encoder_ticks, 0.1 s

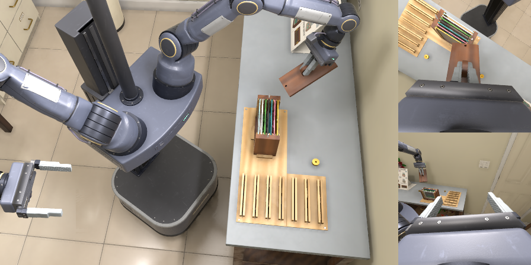R joints -7 -37 -57 98 35 88 78, 230 -433 1313, 78 59 -21, 62 -77 16, 110. L joints -1 39 -44 66 19 95 21, 468 377 1080, -23 -36 -90, -84 54 0, 12. Torso joints 581. Base. Camera 731 -474 2169, -33 36 -87, 80 60 -6
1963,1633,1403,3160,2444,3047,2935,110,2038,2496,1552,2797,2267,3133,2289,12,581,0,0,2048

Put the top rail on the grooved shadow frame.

1963,1633,1403,3160,2444,3047,2935,110,2068,2472,1548,2858,2370,3133,2414,0,581,0,0,2048
